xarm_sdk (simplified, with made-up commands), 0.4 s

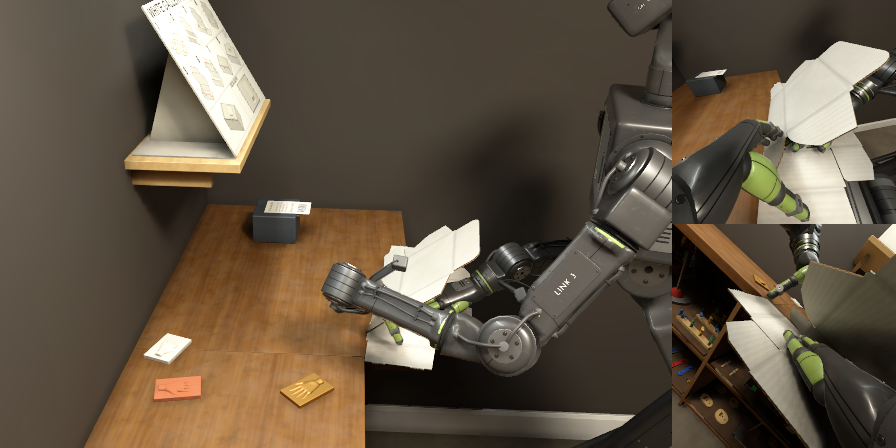R 358 18 760, 27 15 -95, 82 48 31, 28, tips 56 104 74, 27 142 98, 4 152 103, -18 144 99, -40 123 85. L 435 120 840, -46 -27 -85, -39 92 -8, 96, tips 15 12 123, 22 -107 123, 5 -110 124, -13 -107 122, -28 -104 102. Base. Camera 205 1295 1593, 26 -87 -42, -95 -30 3
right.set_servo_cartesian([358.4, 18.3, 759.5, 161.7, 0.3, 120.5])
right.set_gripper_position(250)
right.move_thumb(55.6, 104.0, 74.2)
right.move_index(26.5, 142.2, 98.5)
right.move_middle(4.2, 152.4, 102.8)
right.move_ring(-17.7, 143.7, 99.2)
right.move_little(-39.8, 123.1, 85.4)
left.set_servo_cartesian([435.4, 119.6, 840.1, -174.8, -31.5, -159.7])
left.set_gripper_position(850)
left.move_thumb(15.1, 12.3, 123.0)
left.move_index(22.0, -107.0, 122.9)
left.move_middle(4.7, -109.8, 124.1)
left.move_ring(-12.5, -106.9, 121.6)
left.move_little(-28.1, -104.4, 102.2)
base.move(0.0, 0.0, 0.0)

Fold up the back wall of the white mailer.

right.set_servo_cartesian([356.7, 16.8, 753.3, 163.8, 0.2, 120.4])
right.set_gripper_position(123)
right.move_thumb(55.9, 104.0, 74.6)
right.move_index(26.9, 142.4, 98.7)
right.move_middle(5.2, 145.1, 110.6)
right.move_ring(-17.3, 143.3, 98.9)
right.move_little(-39.9, 123.1, 84.9)
left.set_servo_cartesian([434.0, 113.6, 840.6, -175.2, -40.8, -151.2])
left.move_thumb(15.0, 12.0, 123.1)
left.move_index(19.4, -93.8, 127.5)
left.move_middle(3.6, -103.8, 126.1)
base.move(0.1, 0.0, 0.0)
